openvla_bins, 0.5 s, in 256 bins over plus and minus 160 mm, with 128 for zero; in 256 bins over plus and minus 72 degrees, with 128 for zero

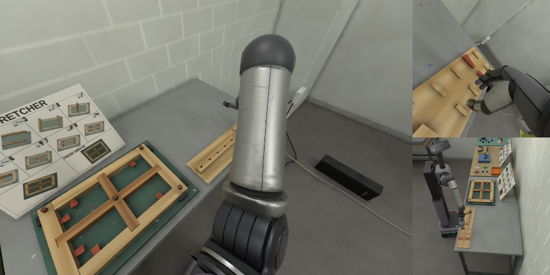R 195 -66 758, -1 67 74, 69 -53 49, 31, tips 12 17 104, 21 61 106, 5 61 105, -9 34 56. Base. Head -56 48. Camera 589, 0 -67 -74

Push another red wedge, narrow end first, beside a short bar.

181 116 152 128 128 128 99 128 128 128 128 128 128 128 128 128 128 128 128 128 128 128 128 128
